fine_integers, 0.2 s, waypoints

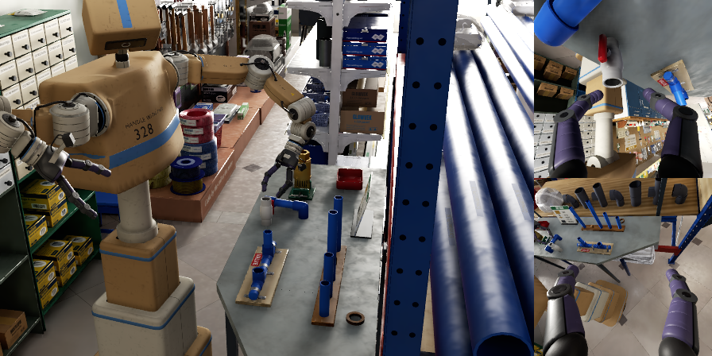R 190 -433 1299, 64 38 -67, 32 -92 -23, 126, tips 0 -74 146, 0 74 147. L 340 313 987, -29 -56 -77, 85 -53 6, 59, tips 0 38 146, 0 -37 146. Base. Camera 972 -1503 1899, -31 86 -41, 94 33 -1
19031,-43336,129889,-25780,-3038,-10585,12610,0,-7438,14612,0,7363,14674,34038,31305,98716,23295,12637,-7812,5854,0,3784,14571,0,-3729,14638,0,0,0

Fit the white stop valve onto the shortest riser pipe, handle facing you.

19383,-43572,129748,-25784,-3034,-10558,12610,0,-7436,14613,0,7360,14675,32962,31949,97777,23937,12453,-8422,5865,0,3861,14572,0,-3754,14640,-5,0,8
